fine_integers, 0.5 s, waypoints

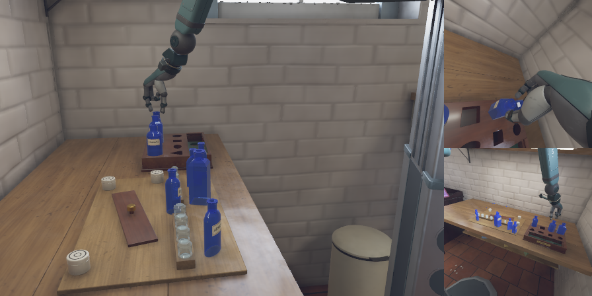R 682 -216 957, 0 -3 -100, 95 -31 0, 21, tips 15 22 125, 16 72 125, 7 44 74. Camera 145 840 1159, 28 -92 -28, -96 -29 0
68200,-21577,95707,25281,18311,-319,2148,1490,2151,12467,1568,7230,12524,656,4368,7384

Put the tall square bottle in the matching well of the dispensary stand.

61932,-13699,99438,23944,19784,-730,2101,1472,2162,12468,1566,7205,12521,656,4371,7399
